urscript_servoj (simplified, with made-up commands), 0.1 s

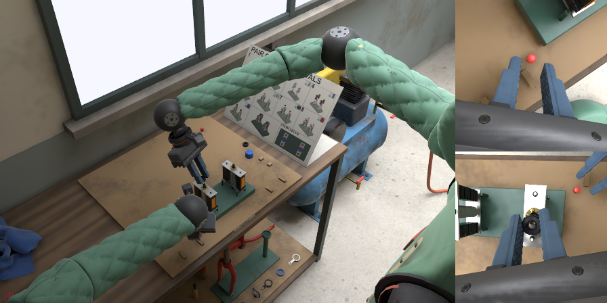R joints 92 26 -105 90 113 -93 -130, 743 -50 163, -45 -8 -89, -19 98 0, 19. L joints 88 40 -114 119 -124 47 -137, 678 40 62, 30 -35 -89, -76 -65 0, 24. Torso joints 636. Camera 86 550 1050, 51 -55 -66, -74 -67 -1
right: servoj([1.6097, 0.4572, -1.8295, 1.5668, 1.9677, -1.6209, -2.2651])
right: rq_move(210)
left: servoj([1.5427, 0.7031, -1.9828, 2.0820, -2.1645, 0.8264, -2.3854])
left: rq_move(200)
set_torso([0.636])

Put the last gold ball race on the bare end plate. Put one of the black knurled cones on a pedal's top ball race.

right: servoj([1.6071, 0.4564, -1.8341, 1.5671, 1.9674, -1.6195, -2.2645])
right: rq_move(255)
left: servoj([1.5400, 0.7028, -1.9828, 2.0809, -2.1671, 0.8257, -2.3851])
set_torso([0.637])
